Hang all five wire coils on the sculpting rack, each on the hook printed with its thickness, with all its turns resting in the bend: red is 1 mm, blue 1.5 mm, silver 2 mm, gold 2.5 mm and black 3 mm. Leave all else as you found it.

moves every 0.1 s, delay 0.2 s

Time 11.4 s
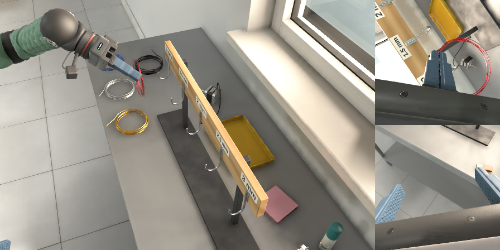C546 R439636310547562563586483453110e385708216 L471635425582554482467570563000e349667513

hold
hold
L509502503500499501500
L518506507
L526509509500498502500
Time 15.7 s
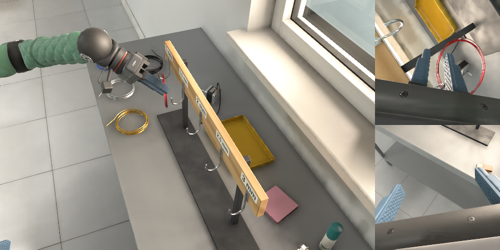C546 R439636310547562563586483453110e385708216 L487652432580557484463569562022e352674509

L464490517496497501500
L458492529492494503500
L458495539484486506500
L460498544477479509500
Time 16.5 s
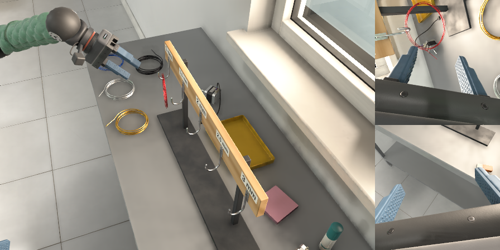C546 R438636310547562563586483453110e384708215 L462649453578562488442578523060e325668524

L469505552473471508500
L470505553473471508500
L471507552474471508500
L471508552475469507500
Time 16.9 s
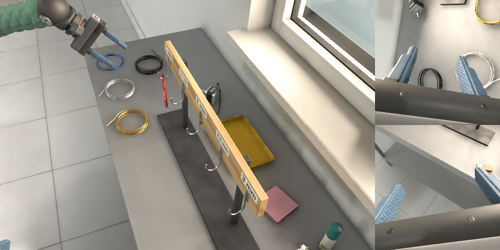C546 R438636310547562563586483453110e384708215 L448651475574567493435568466060e302659532

L471510553475468507500
L473512552476469506500
L473514552476469505500e464445497
L474517551477469505500e472457495
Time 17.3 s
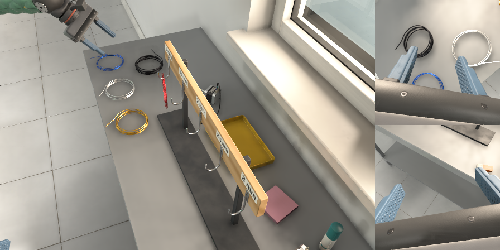C546 R438635310547562563586483453110e384708215 L437656497568573498455540420060e280637536

L476521549480472504500
L480525544485478503500
L486521532492488501500
L491516520497495501500
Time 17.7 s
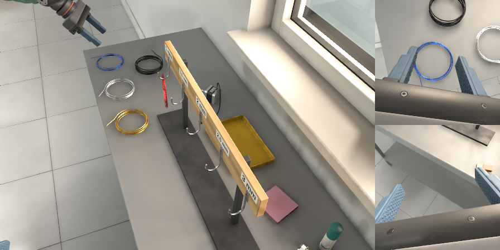C546 R438636310547562563586483452110e384708215 L426664519563577502494507400060e266614533

L495508508
L498501501501500500500
hold
hold
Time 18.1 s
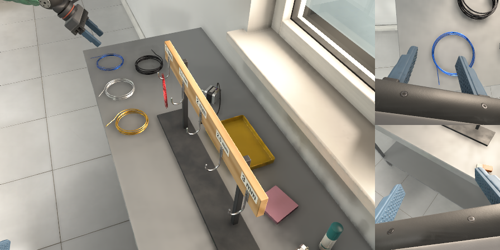C546 R439636310547562563586483453110e384708215 L422671529562579503506499400060e263609532

L505505501500500500461
L512513502
L519522502
L520524502
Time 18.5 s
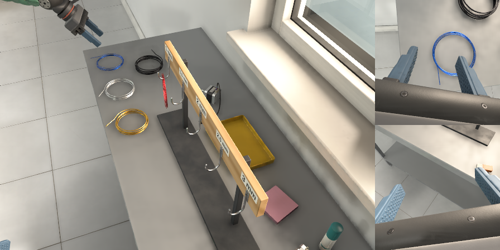C546 R438635310547562563586483453110e384708215 L423672529562578503506500400060e263610532

L513524501
L504520500
L499514499
L499510499
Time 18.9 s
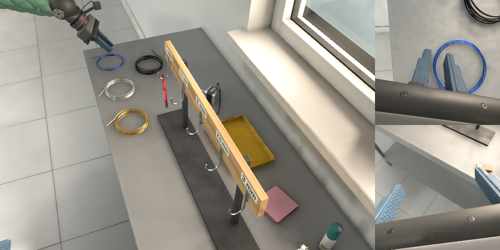C546 R439636310547562563586483453110e384708215 L431683530562579503505499400021e271622535

hold
hold
L499500499
hold
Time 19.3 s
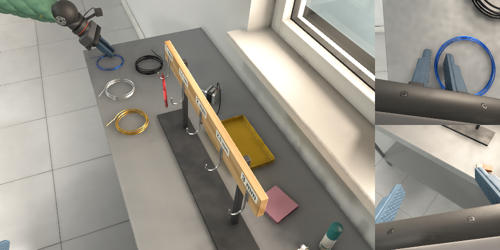C546 R438636310547562563586483453110e384708215 L431688530562578503505500400021e272624535

L499500499500500500497
hold
hold
L499500499500500500497
hold
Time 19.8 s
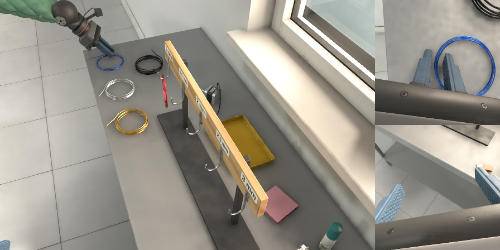C546 R439636310547562563586483453110e384708215 L431688530562578503506500400019e272624535

L499500499500500500497
hold
L500500499500500501497
hold
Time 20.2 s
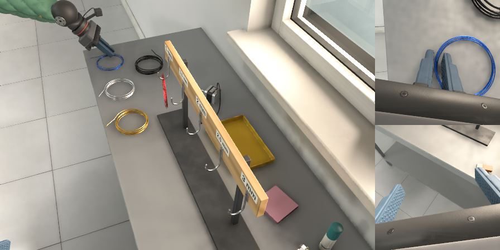C546 R439636310547562563586483453110e384708215 L431688530562578503506500400014e271623535

L500500500500500500497
hold
L499500499500500500497
hold
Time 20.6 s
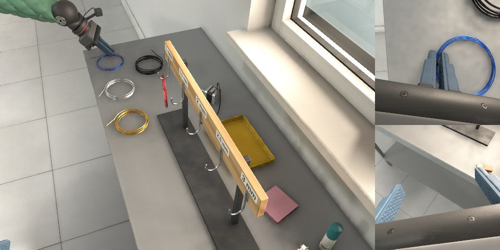C546 R438636310547562563586483453110e384708215 L431688530562578503505500400006e272624535

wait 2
L500500499
L500498499
L500490498
L500479498
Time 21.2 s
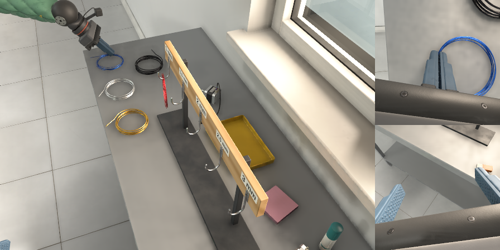C546 R439636310547562563586483453110e384708215 L431688530562578503506500400001e272624535

L499466498
L499460497
L500464496
L501476496
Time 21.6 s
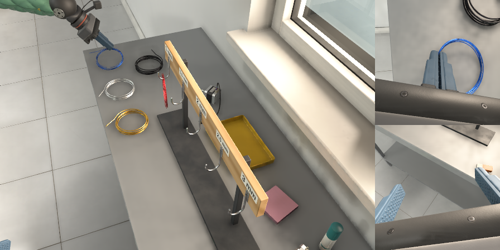C546 R439636310547562563586483453110e384708215 L431679530562579503506500400001e271622535

L500487497
hold
hold
hold
